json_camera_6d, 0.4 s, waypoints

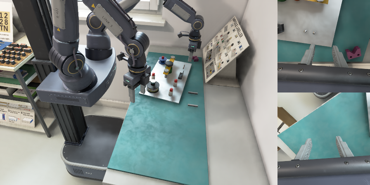R -4 10 787, 0 75 66, 61 -52 59, 57. L 326 -219 1220, 0 75 66, 30 -63 72, 41. Base. Camera 714, 0 -75 -66
{"right": {"position": [-0.004, 0.010, 0.787], "rotation": [-0.789, -0.403, 0.465, 0.615, -0.520, 0.593], "gripper": 0.057}, "left": {"position": [0.326, -0.219, 1.220], "rotation": [-0.954, -0.200, 0.222, 0.299, -0.626, 0.721], "gripper": 0.041}, "base": [0.000, 0.000, 0.000]}

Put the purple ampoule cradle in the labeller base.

{"right": {"position": [-0.004, 0.010, 0.787], "rotation": [-0.789, -0.402, 0.465, 0.615, -0.519, 0.594], "gripper": 0.057}, "left": {"position": [0.357, -0.250, 1.265], "rotation": [-0.560, -0.543, 0.626, 0.829, -0.364, 0.426], "gripper": 0.041}, "base": [0.000, 0.000, 0.000]}
